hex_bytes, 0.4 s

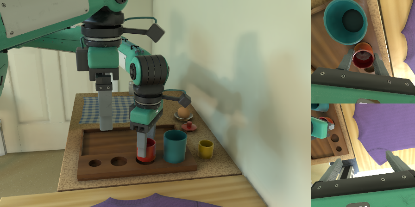R -87 223 496, 0 100 0, 17 0 -98, 110. L -13 403 659, -2 100 0, -33 -1 -94, 49. Base. Camera 462, 1 39 92, 100 -3 0

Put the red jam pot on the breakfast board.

8008008008008008000007FA8008D3800800800A35800800800
